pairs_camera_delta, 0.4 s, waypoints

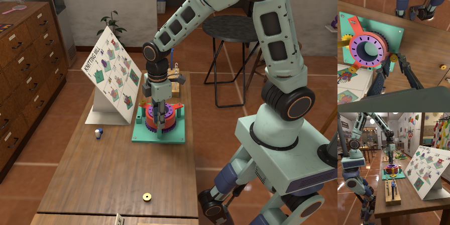R -37 30 936, 0 78 62, 45 56 -70, 26. Base. Camera 1573, 0 -78 -63

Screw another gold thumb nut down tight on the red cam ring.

position x=+0 y=-1 z=+2 rotation rx=-0.2 ry=-29.3 rz=-22.9 grip=+13
